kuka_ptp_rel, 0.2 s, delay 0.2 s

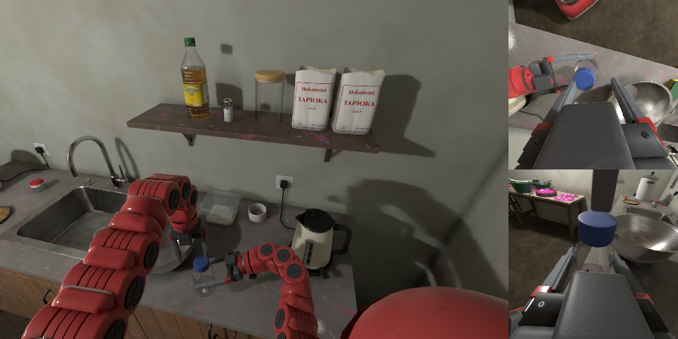R joints 49 8 -14 18 48 -35 -87, 630 -136 139, 44 84 -31, 89 -46 0, 67. L joints -1 32 -19 2 4 -34 -166, 634 -126 237, 0 0 -100, 43 90 0, 68. Torso joints 864. Camera 161 -50 841, 71 -44 -55, -52 -85 0

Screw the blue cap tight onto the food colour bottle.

R: PTP_REL {A1 -0.94, A2 -0.80, A3 -1.14, A4 2.51, A5 -2.22, A6 0.28, A7 6.99}
R: GRIP(57.1)
L: PTP_REL {A1 1.93, A2 -0.24, A3 1.08, A4 0.37, A5 -0.49, A6 -0.38, A7 2.83}
